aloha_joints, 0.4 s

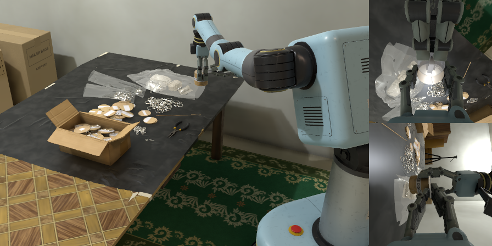R joints 77 -13 33 81 -66 -5, 768 121 542, 23 97 -5, 3 4 100, 3. L joints 97 -7 30 -2 -100 82, 780 168 518, -1 0 -100, -97 25 1, 53. Torso joints 15. Camera -774 849 1269, 81 -32 -50, -36 -93 1
[1.693, -0.116, 0.520, -0.040, -1.750, 1.424, 0.51, 1.338, -0.225, 0.580, 1.421, -1.145, -0.083, 0.03, 0.015]

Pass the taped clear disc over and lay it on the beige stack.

[1.693, -0.116, 0.521, -0.040, -1.752, 1.424, 0.48, 1.392, -0.241, 0.468, 1.444, -1.118, -0.138, 0.15, 0.015]
